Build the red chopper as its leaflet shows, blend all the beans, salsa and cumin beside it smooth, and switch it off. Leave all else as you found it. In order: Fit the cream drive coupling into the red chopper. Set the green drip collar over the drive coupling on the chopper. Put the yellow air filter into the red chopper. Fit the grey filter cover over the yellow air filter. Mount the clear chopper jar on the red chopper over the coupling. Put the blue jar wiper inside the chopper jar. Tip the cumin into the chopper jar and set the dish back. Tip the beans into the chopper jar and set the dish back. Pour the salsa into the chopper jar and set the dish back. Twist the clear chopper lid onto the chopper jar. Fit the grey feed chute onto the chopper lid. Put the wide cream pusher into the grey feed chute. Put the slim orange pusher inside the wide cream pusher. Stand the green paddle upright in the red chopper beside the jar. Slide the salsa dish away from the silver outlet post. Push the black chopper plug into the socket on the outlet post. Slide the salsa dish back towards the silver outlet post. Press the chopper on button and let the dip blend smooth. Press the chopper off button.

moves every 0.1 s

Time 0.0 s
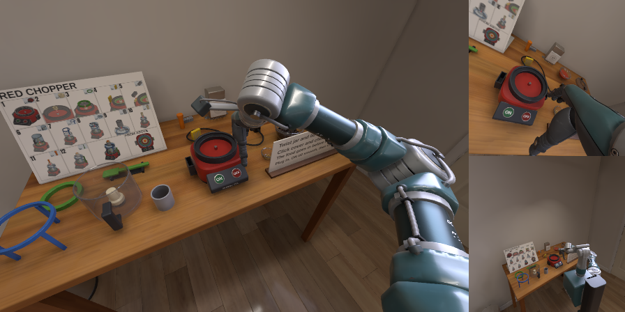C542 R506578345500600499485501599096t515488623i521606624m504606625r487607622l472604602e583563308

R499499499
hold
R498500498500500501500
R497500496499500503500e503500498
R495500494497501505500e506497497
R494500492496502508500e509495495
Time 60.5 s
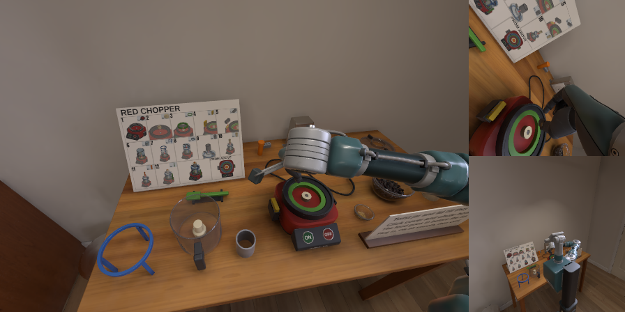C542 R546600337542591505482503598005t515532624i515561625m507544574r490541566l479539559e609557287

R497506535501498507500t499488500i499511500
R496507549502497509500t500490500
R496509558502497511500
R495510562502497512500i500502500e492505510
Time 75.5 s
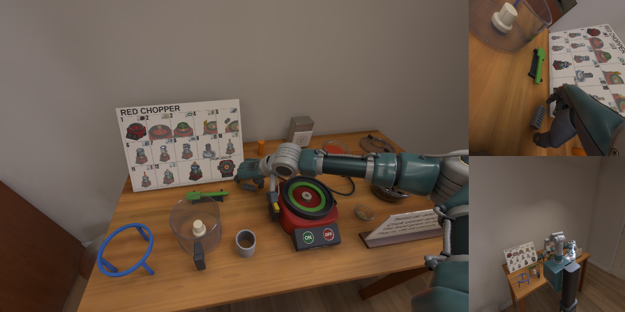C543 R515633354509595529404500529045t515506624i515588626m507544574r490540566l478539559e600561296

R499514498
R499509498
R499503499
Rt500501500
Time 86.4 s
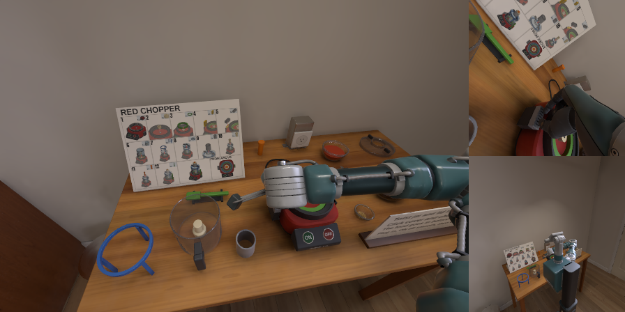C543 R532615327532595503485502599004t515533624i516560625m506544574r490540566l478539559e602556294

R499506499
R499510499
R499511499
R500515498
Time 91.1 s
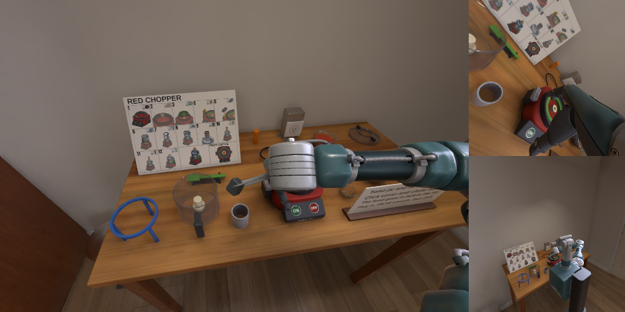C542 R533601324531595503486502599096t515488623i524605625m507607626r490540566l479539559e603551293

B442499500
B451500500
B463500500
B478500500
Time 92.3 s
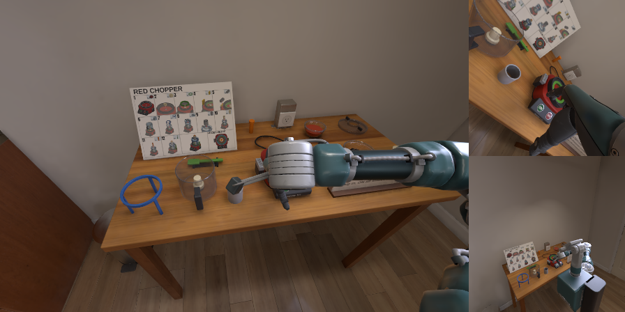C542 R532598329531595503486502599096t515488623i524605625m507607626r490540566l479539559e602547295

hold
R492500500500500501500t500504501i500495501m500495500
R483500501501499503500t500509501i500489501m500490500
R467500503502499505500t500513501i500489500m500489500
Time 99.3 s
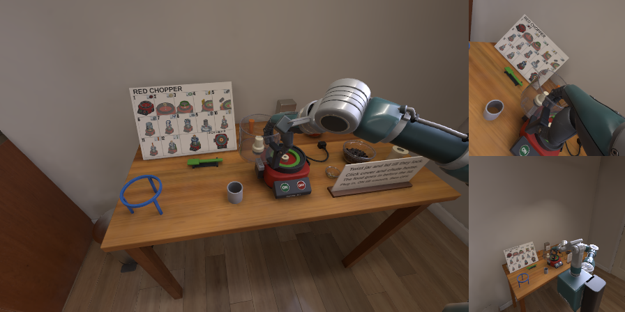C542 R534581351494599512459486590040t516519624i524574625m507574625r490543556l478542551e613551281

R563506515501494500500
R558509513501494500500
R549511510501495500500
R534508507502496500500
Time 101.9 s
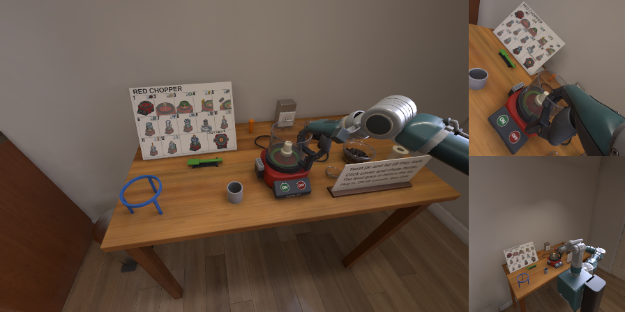C542 R559591357494599511453487588040t516519624i524574625m507574625r490543556l478542551e620555264

R489498494501513501500
R489498494501513501500
R490498495501513501500
R490498496501512500500
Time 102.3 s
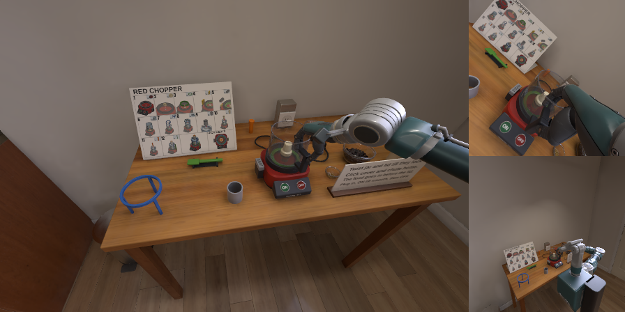C542 R555591356495599512468487594040t516519624i524574625m507574625r490543556l478542551e620555266

R490498496501512500500
R489498496500513500500
R489498497500513500500
R489498497501512500500
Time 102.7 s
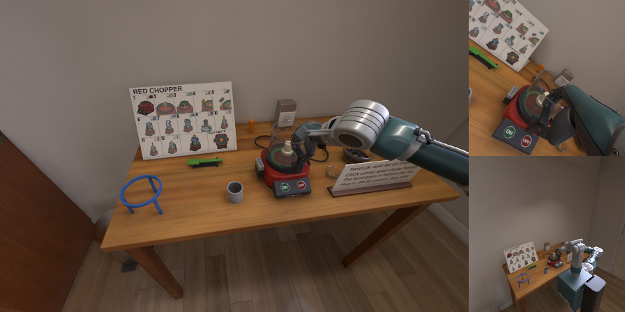C542 R551590355498599513487487598040t517520624i524575625m507574625r490543556l478542551e618555270

R493498497501508500500
hold
hold
hold
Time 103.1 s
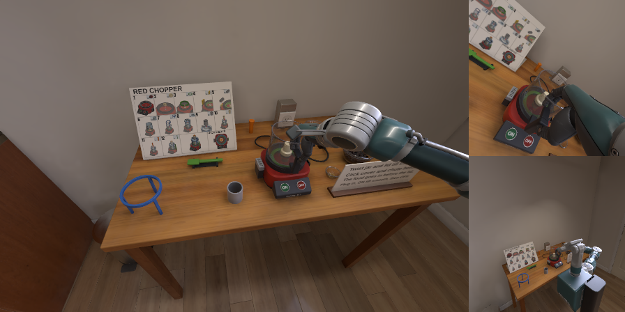C542 R550591354499599513492487599040t517520624i524575625m507574625r490543556l478542551e617555273

hold
R499496499
R499495498
Re500493499
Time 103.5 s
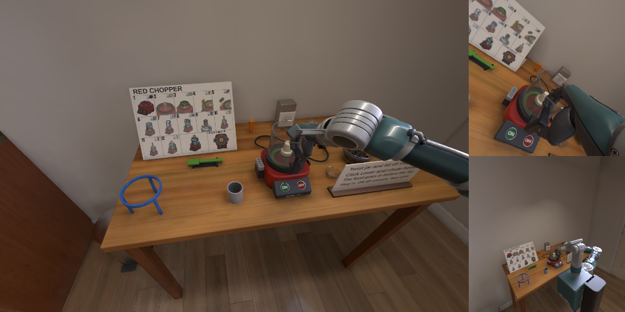C542 R550590354499599513492487599040t518520624i524575625m507574625r490543556l478542551e617555273

Rt504551476
hold
hold
hold
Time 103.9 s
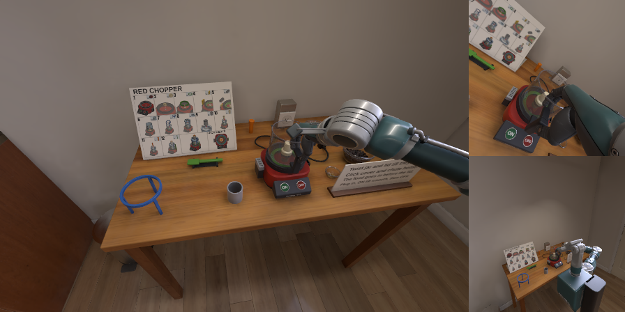C542 R550590354499599513492487599040t517520624i524575625m507574625r490543556l478542551e617554273

hold
R504498500501493500500
R509497501500486500500
R513497502501483500500
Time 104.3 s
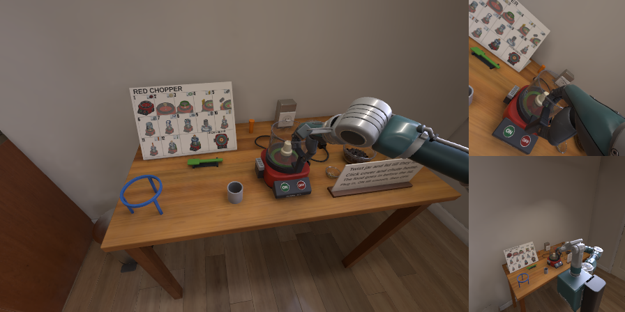C542 R553590355497599511480488597040t517520624i524575625m507574625r490543556l478542551e618554270

R512498502501482500500
R511498503501482500500
R511498504501482500500
R511498505502483500500
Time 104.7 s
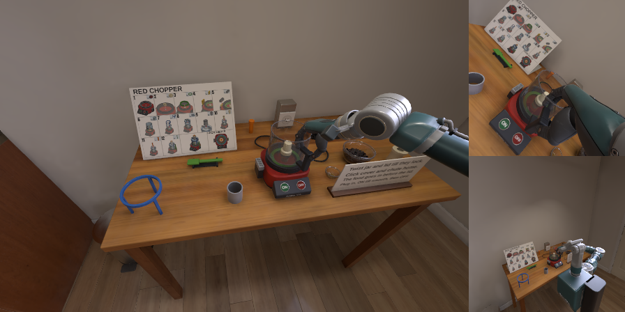C542 R557590357495599510457488589040t517520624i524575625m507574625r490543556l478542551e620554266

R511498505502484500500
R507497503501489500500
hold
hold
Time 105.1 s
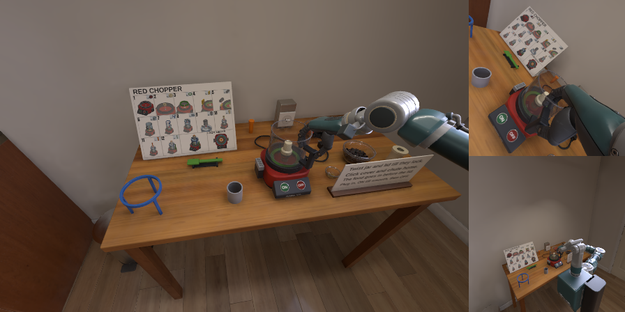C542 R560589358493599510446488583040t517520624i524575625m507574625r490543556l478542551e620554266

R498498498
hold
hold
R499500499
R499502499
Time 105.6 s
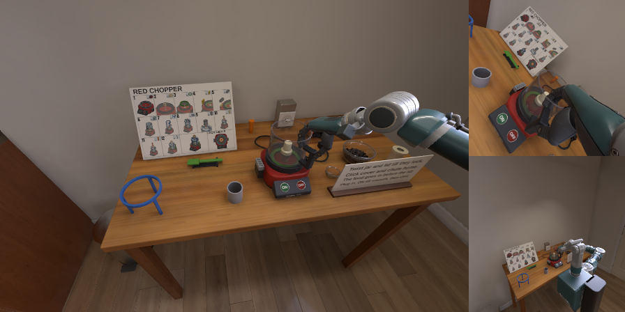C542 R560590358493599510446488583040t517520624i524575625m507574625r490543556l478542551e620555266

R499503499
R499502498
R498500499
hold
hold
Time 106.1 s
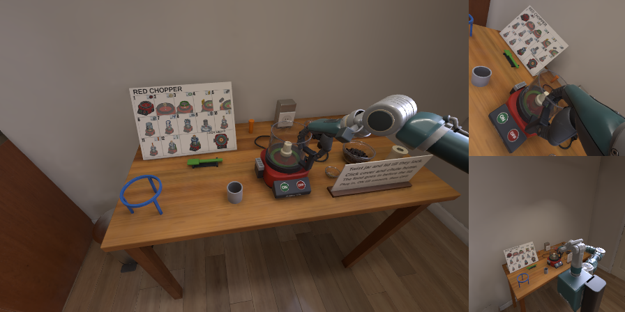C542 R560591358493599510446488583040t517519624i524574625m507574625r490543556l478542551e620555266

R496500497501504501500
R493500496501509501500
R490500494501512501500
R489499494500512500500
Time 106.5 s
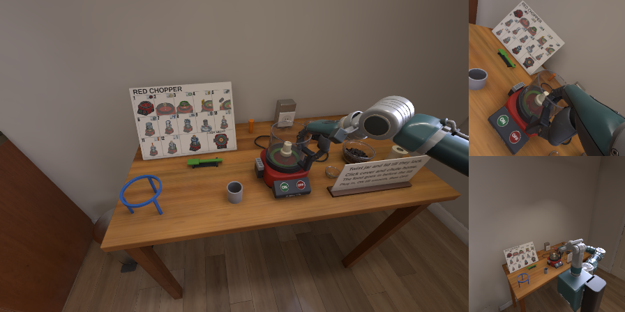C542 R558591357494599511454487588040t516519624i524574625m507574625r490543556l478542551e620555265

R490500495500511500500
R490500495501511500500
R489500495501512501500
R489500496501512501500
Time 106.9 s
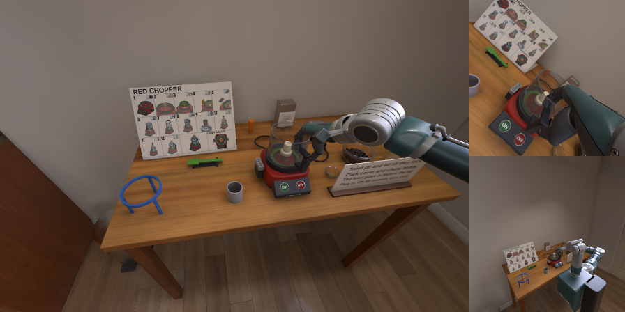C542 R555591356496599512469487594040t515519624i524574625m507574625r490543556l478542551e619555267

R489500496500512501500
R489500496500511500500
R488500497501511500500
R489499497501511500500t508551476
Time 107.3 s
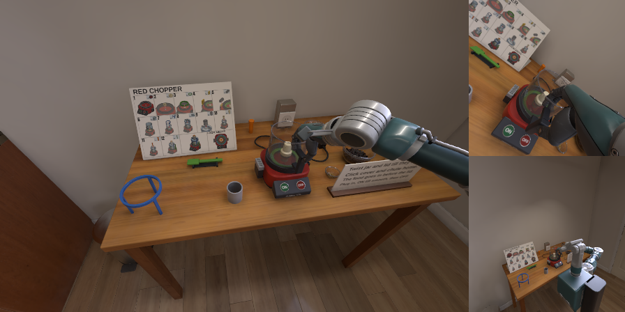C542 R552591355498599512485487598040t514519624i524574625m507574625r490543556l478542551e618555270

R491499497
Re499494503
Rt513551475
hold
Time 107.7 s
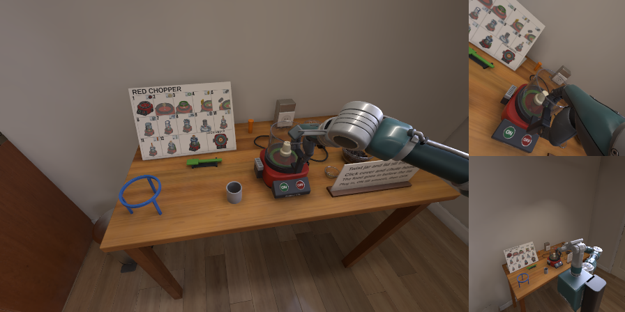C542 R553592359499599513492487599039t512520624i524574625m507575625r490543556l478542551e618555276

R493499498501500501500
hold
hold
Rt514551475
R492499498500501500500
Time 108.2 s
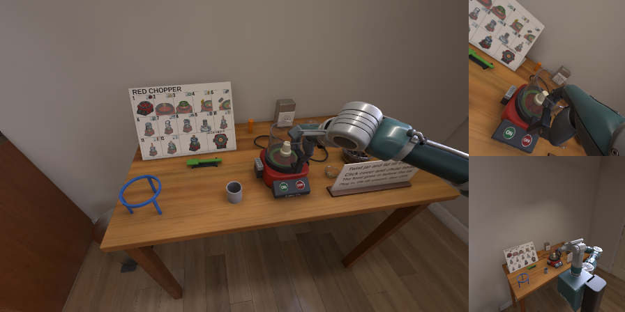C542 R553592359499599513492487599039t512520624i524574625m507575625r490543556l478542551e618555276

R490499498500504500500
R489499498501504500500t515551474m498472488
hold
R494499499501501501500
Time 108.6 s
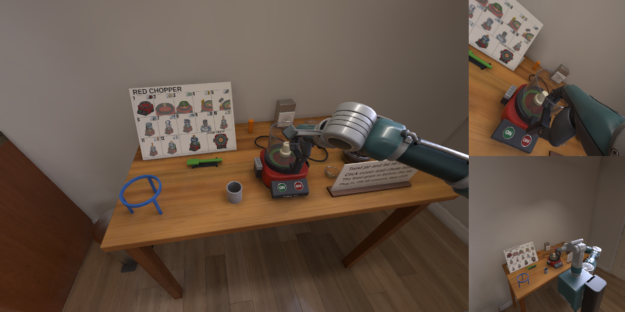C542 R551592359500599513496487599040t513518624i524573625m508574625r490543556l478542551e617555278

Rt515553475m498474489
R495499500
hold
Rt516553474
hold
R495499500
R496498499
R497498499
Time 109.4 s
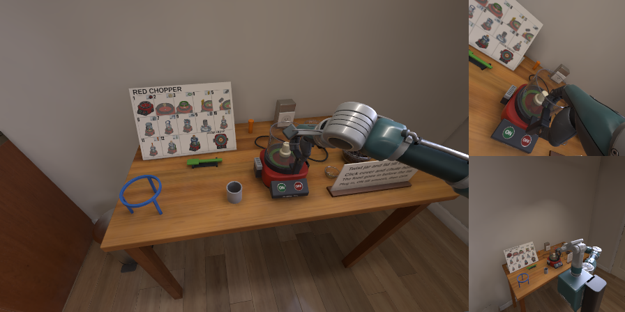C542 R552592359499599512497488599040t514518624i525573625m508574625r490543556l478542551e617555278

R498497499
R498495499
R497493499501501500500t516553473m497473488
hold
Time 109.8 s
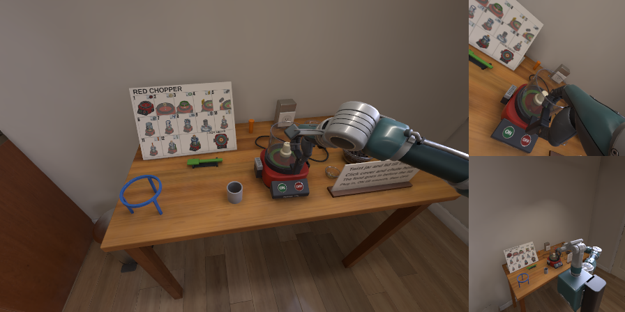C542 R552592358499599512496488599040t515518624i525573625m509574625r490543556l478542551e618555277

hold
hold
hold
R498497499501501500500t509530492i497487497m497486496
R498499499t499500500i500499500m500499500
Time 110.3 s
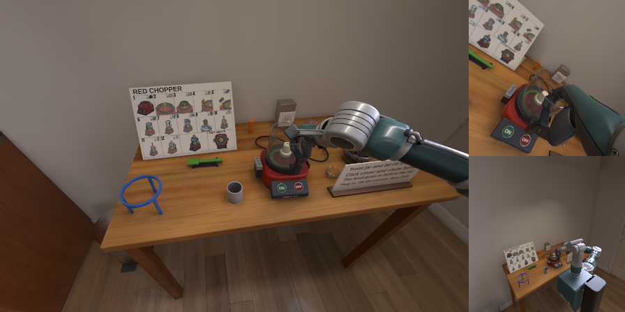C542 R552592358500599512495488599040t516518624i525573625m509574625r490543556l478542551e618555277

Rt500499500i500501500m500501500
R499499499500502501500t501499500i501501500m501501500
Rt502499500i500502500m500502500
Rt502499500i500502500m500502500
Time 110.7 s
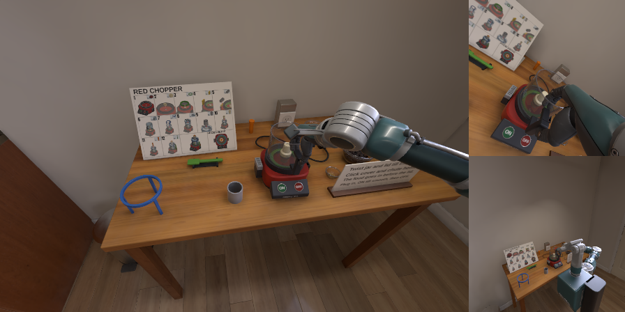C542 R550591354499599512496488599046t515515624i525575625m509576626r490543556l478542551e617554274

Rt501493500i500508500m499508500r500498503l500499503
Rt500491500i499511500m499511500r500499503
Rt499494500i499508500m498507500r500498507l501498506
Rt499499500i499502500m498502500r500500504l501499503
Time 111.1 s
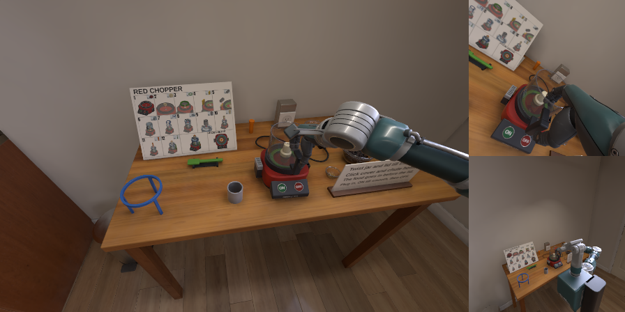C542 R550591354499599512496488599063t516507624i524585625m508585626r490542560l478540554e617554274

Rr500499502
Rr500500502l500500502
Rt500501500
R499497499t500506500i500495500m500494500r500499504l500499503
R499492499t500511500i500489500m500489500
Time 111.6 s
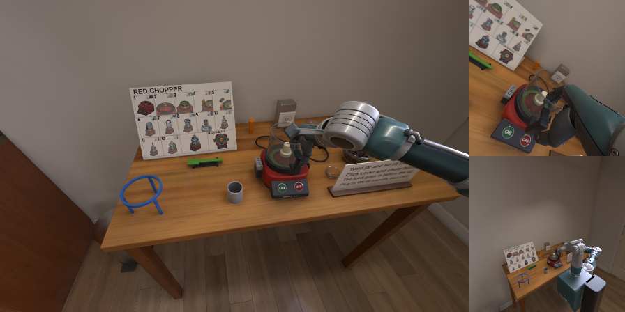C542 R550590354499599512496488599055t515511625i524581626m506582626r490540565l478539559e617554274

R499482499t500512500i500488500m500487500e499494500
R498472498t500510500i500495500m500494500e498490502
R493469497t500499500m500498499
R483473494501499500500t501516496i499491498m500490496r500500499l501501499
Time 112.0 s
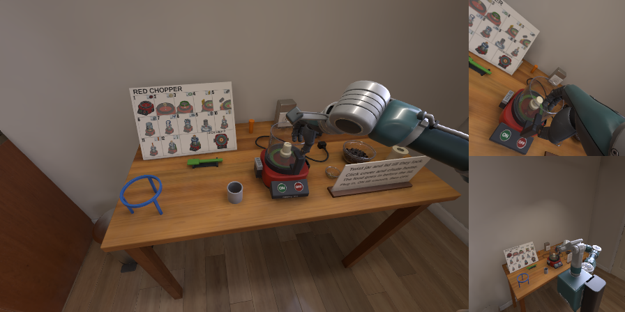C542 R549580354499599512496488599039t515519625i524574626m506574626r490540566l478539559e616551275

R469486491501497499500t503536487i497478494m499479492r500500497l501501498
R453500487500495499500t505545480i497474492m499476490l501501497
R442511485500494500500t499493502i501504501m500504502r500500501l500500501
R437515483501494501500t498474509i502514504m501515506e474496535
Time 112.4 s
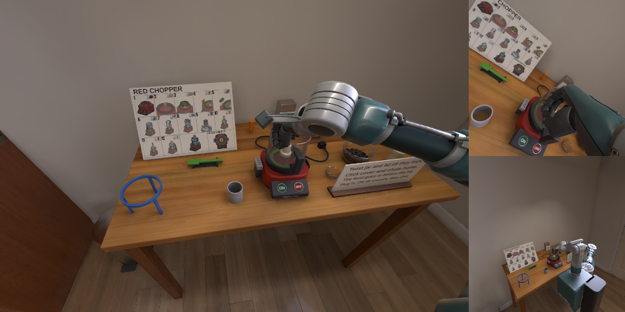C542 R530581350498599513490487599002t517543618i523561623m506560621r490540565l479539558e610550285

R437515483501495500500t498474509e470497538
R438514483501494500500e464499539
R438515483501494500500e459502539
R439515483501494501500e456503536
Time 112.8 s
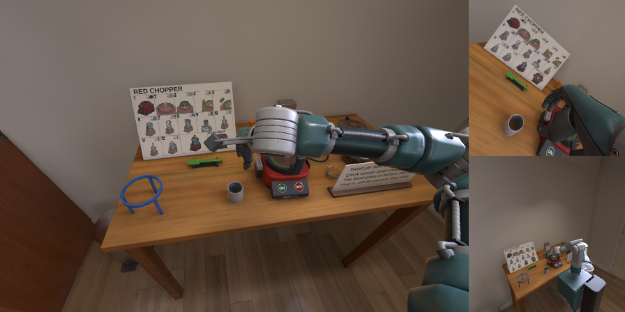C542 R505587343498599514482485597032t515523624i524570625m506570625r490540566l479539559e595549301

R438514483501494501500e452502534
R438514483500494500500
R438515483500494500500
R438515483501494500500
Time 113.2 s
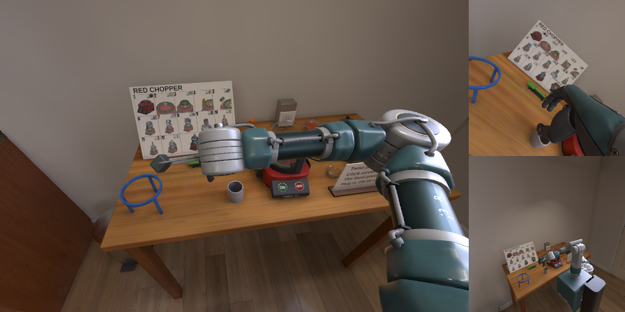C542 R481592337496599514474485595032t515523624i524570625m506570625r490540566l479539559e574549314

R439515483501494501500e441507519
R439514483501495501500e442505515
R439514483501495501500
R438515483501494500500
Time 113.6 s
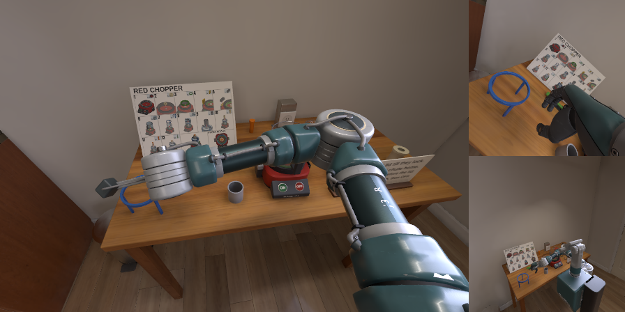C542 R456598331494599515467484593032t515523624i524570625m506570625r490540566l479539559e550552321

R442514484501494500500
R448512486501495500500e453506499
R459509488501496501500
R472506492501497501500
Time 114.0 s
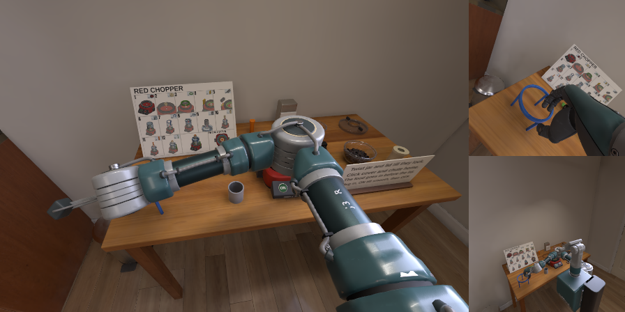C542 R439603326494599516461483591032t515523624i524570625m506570625r490540566l479539559e530555321

R485504495
R494501498
hold
hold
hold
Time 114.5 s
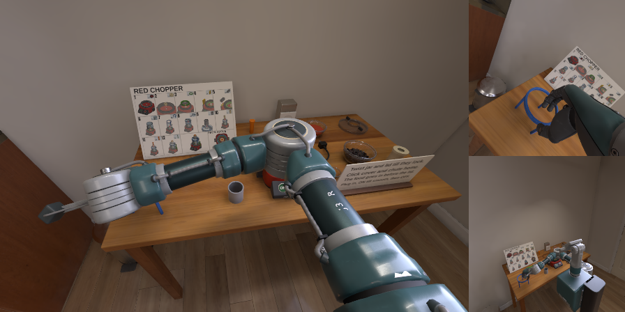C542 R434604325493598516460483590032t515523624i524570625m506570625r490540566l479539559e527557320

hold
hold
R501500499
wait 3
R501507501
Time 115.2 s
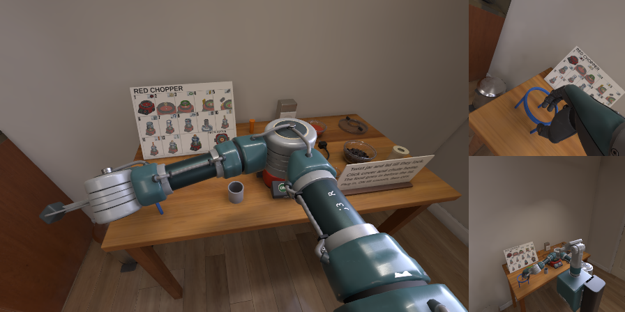C542 R435604325493598516460483590032t515523624i524570625m506570625r490540566l479539559e527557320

R501514502
R501519501
R500518500
R500513499
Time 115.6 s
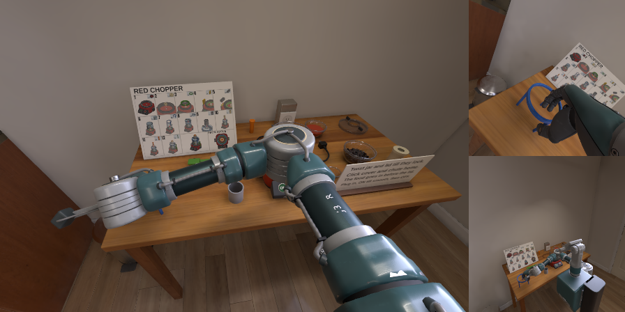C542 R435611326493598516460483590032t515523624i524570625m506570625r490540566l479539559e527561320

R500508499
R500504499
hold
hold
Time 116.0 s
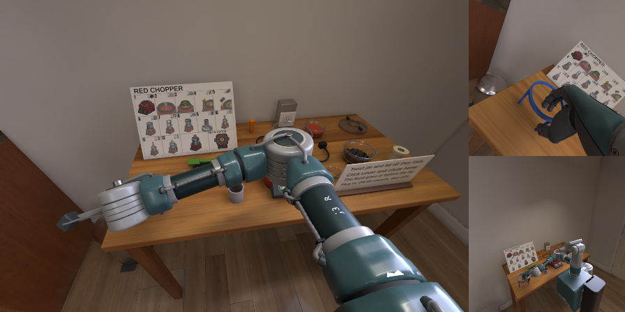C542 R435613326493598516460483590032t515523624i524570625m506570625r490540566l479539559e528562320

hold
Rt500506500i500495500m500496500
hold
Rt500506500i500495500m500496500
Rt500505500i500495500m500496500
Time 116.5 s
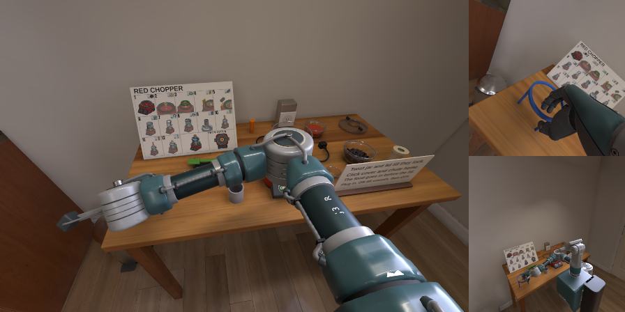C542 R435613326493598516460483590022t515529625i524565625m506566625r490540566l479539559e528562320

Rt500504500i500495500m500496500
Rt500504500i500495500m500496500
Rt499504500i500495500m500496500
Rt499505500i500495500m500496500
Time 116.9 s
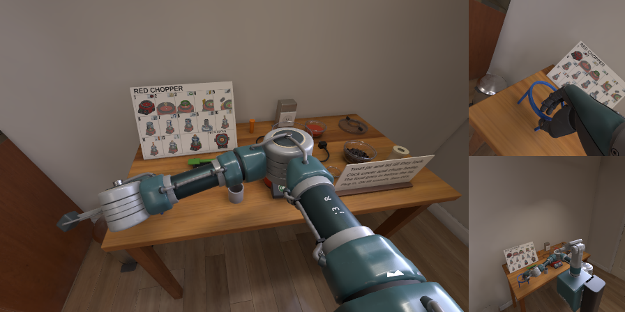C542 R435613326493598516460483590011t515534625i524559626m506561625r490540566l479539559e528562320

Rt500505500i500494500m500496500
Rt500505500i500494500m500496500
Rm500496500
Rt500500499i499500499m500495500
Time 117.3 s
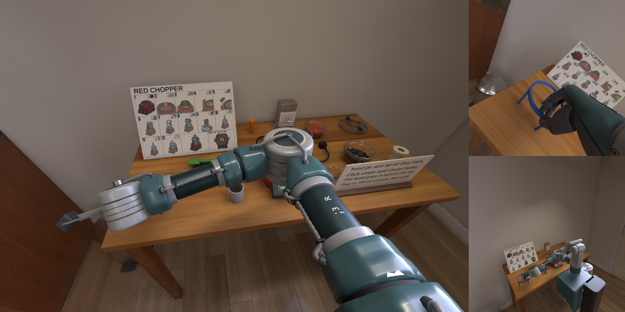C542 R435613326493598516460482590004t515537625i525555626m506557625r490540566l479539559e528562320

Rt500500499i499500499m500495500
Rt501509497i499494498m500498499
Rt502521493i498489497m499495496r500500498l500500498
Rt503529489i497486495m499491494r500500497
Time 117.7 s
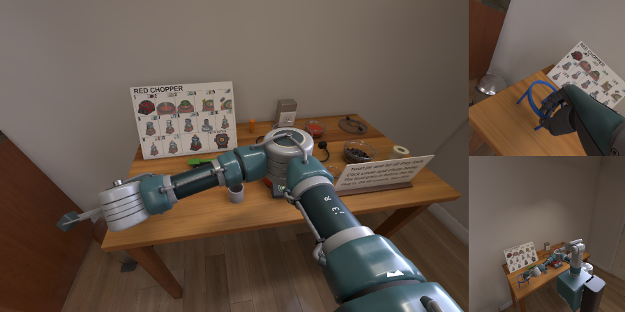C542 R435613326493598516460483590002t515538624i524554626m506556625r490540565l479539558e528562320

Rm499490494l501500497
Ri496486494m499488494r500500497
Rt504526489i496485494r500500497l501501498
Rl500500498
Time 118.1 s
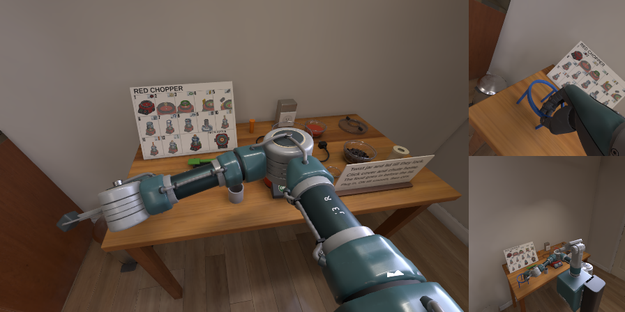C542 R435613326493598516460483590001t514539624i523554626m506556625r490540561l479540555e528562320

Rt505527488i497484493m499487493r500500497l500500498
Rt503521492i498488495m499490495
Rt501507498i500496499m500497499r500501500l500501500
Rt500499500i500501500m500501500r500500502l500500501
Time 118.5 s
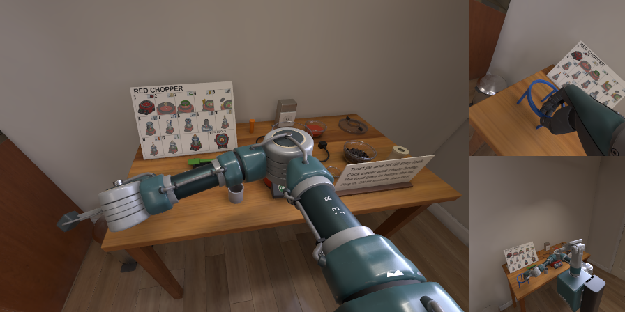C542 R435613326493598516460483590002t514538625i523555626m506557625r491540560l479540554e528562320

Ri500502500m500502500
Rt500499500i499502500m500502500
Rt500498500i499502500m500502500
Rt500495500i500507500m500505500r500500501l501500501
